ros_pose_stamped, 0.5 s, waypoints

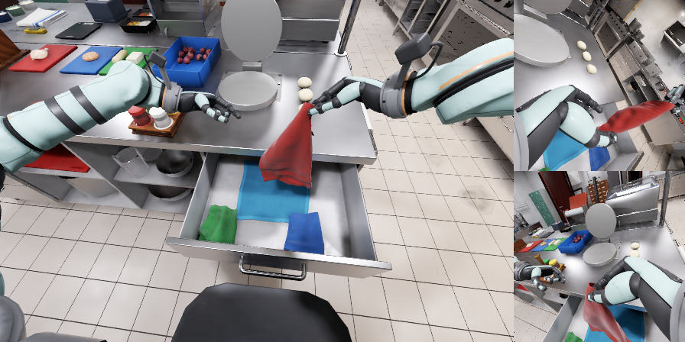R 467 -63 1092, -9 84 -54, 98 -1 -18, 0, tips 13 32 106, 14 43 105, 5 38 53. L 501 106 1033, -47 -86 -19, -82 35 46, 25, tips 13 -13 104, 12 -65 106, 6 -37 63. Base. Head 6 46. Camera 155 8 1326, 57 7 -82, 10 -100 -2
right_pose: {position: {x: 0.4669, y: -0.0627, z: 1.0924}, orientation: {x: -0.651, y: -0.587, z: -0.282, w: 0.391}}
right_gripper: {position: 0.0000}
right_thumb: {thumb_x: 0.0125, thumb_y: 0.0317, thumb_z: 0.1057}
right_index: {index_x: 0.0140, index_y: 0.0432, index_z: 0.1055}
right_middle: {middle_x: 0.0054, middle_y: 0.0377, middle_z: 0.0529}
left_pose: {position: {x: 0.5013, y: 0.1064, z: 1.0332}, orientation: {x: 0.541, y: -0.552, z: 0.183, w: 0.608}}
left_gripper: {position: 0.0250}
left_thumb: {thumb_x: 0.0126, thumb_y: -0.0132, thumb_z: 0.1045}
left_index: {index_x: 0.0125, index_y: -0.0651, index_z: 0.1057}
left_middle: {middle_x: 0.0056, middle_y: -0.0366, middle_z: 0.0627}
base: {forward: 0.0000, left: 0.0000, turn_left: 0.000}
head: {pan: 0.098, tilt: 0.799}

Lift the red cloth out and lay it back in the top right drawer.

right_pose: {position: {x: 0.4675, y: -0.0636, z: 1.1011}, orientation: {x: -0.648, y: -0.587, z: -0.287, w: 0.392}}
right_thumb: {thumb_x: 0.0136, thumb_y: 0.0465, thumb_z: 0.1009}
right_index: {index_x: 0.0160, index_y: 0.0310, index_z: 0.1010}
right_middle: {middle_x: 0.0054, middle_y: 0.0377, middle_z: 0.0528}
left_pose: {position: {x: 0.5038, y: 0.1056, z: 1.0405}, orientation: {x: 0.534, y: -0.547, z: 0.188, w: 0.617}}
left_gripper: {position: 0.0252}
left_thumb: {thumb_x: 0.0127, thumb_y: -0.0130, thumb_z: 0.1045}
left_index: {index_x: 0.0125, index_y: -0.0652, index_z: 0.1057}
left_middle: {middle_x: 0.0056, middle_y: -0.0366, middle_z: 0.0628}
base: {forward: 0.0002, left: 0.0000, turn_left: 0.000}
head: {pan: 0.100, tilt: 0.799}
